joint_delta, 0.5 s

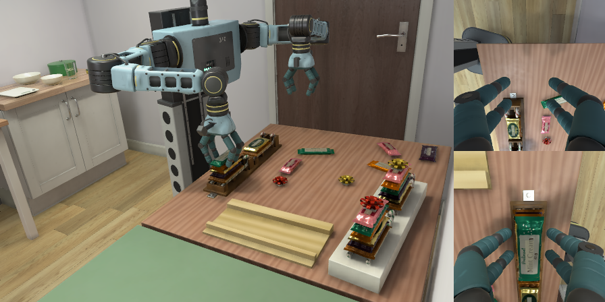R joints 96 66 -101 108 -89 84 26, 455 -300 88, 0 0 -100, -97 -26 0, 48, tips 19 -32 131, 19 32 130, -19 32 131, -19 -32 131. L joints 85 46 -74 118 -87 102 86, 403 140 170, 0 0 -100, 97 24 0, 53, tips 18 34 131, 19 -35 131, -19 -35 131, -19 34 131. Torso joints 643. Base. Camera 1193 -928 544, -69 60 -41, 68 72 -8

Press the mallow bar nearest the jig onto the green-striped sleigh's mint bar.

R522490519498521534506501t500500500i500501501m500500500r500500500 L500500500500500500500501t500500500i500500500m500499500r500501500 B500500500
